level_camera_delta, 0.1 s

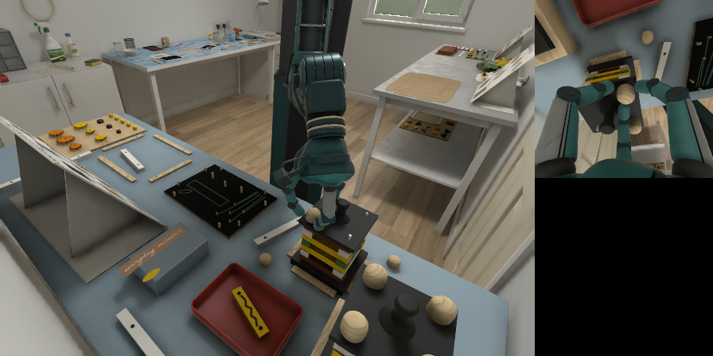R 100 353 382, 0 100 0, -14 0 99, 37, tips 0 -26 152, 24 14 152, -23 13 152. Base. Camera 501, 2 58 81, 100 -3 0

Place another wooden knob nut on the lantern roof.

R500500500500500500502t500499501i500500500m500500500 B500500500
